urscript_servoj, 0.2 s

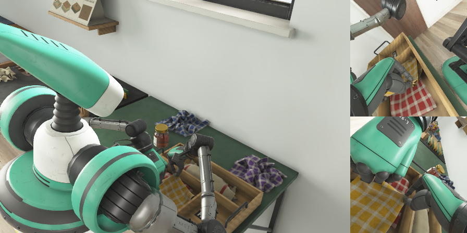R joints 44 26 -43 103 67 -81 -37, 445 -9 68, 1 -1 -100, 5 100 -1, 0, tips 15 37 124, 17 51 125, 6 45 63, -10 43 56, -22 42 51. L joints 50 42 -63 126 70 -67 -19, 325 -8 71, 0 0 -100, 0 100 0, 0, tips 7 -41 123, 17 -50 125, 7 -45 63, -10 -43 56, -22 -41 51. Torso joints 237. Base. Camera -248 -639 888, 62 58 -52, 70 -71 5
servoj([0.7657, 0.4596, -0.7500, 1.7965, 1.1762, -1.4097, -0.6528]) # right
rq_move(255) # right
set_thumb([0.015, 0.037, 0.124]) # right
set_index([0.017, 0.051, 0.125]) # right
set_middle([0.006, 0.045, 0.063]) # right
set_ring([-0.010, 0.043, 0.056]) # right
set_little([-0.022, 0.042, 0.051]) # right
servoj([0.8764, 0.7295, -1.0998, 2.1954, 1.2152, -1.1741, -0.3343]) # left
rq_move(255) # left
set_thumb([0.007, -0.041, 0.123]) # left
set_index([0.017, -0.050, 0.125]) # left
set_middle([0.007, -0.045, 0.063]) # left
set_ring([-0.010, -0.043, 0.056]) # left
set_little([-0.022, -0.041, 0.051]) # left
set_torso([0.237])
set_base([0.000, 0.000, 0.0000])

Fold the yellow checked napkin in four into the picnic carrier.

servoj([0.7740, 0.4146, -0.7812, 1.7637, 1.1405, -1.3890, -0.6417]) # right
set_thumb([0.017, 0.055, 0.118]) # right
set_index([0.020, 0.035, 0.118]) # right
set_ring([-0.010, 0.042, 0.056]) # right
set_little([-0.021, 0.042, 0.051]) # right
servoj([0.8477, 0.7961, -1.0855, 2.2072, 1.2436, -1.1459, -0.3884]) # left
rq_move(254) # left
set_thumb([0.017, -0.056, 0.118]) # left
set_index([0.020, -0.035, 0.118]) # left
set_little([-0.021, -0.041, 0.051]) # left
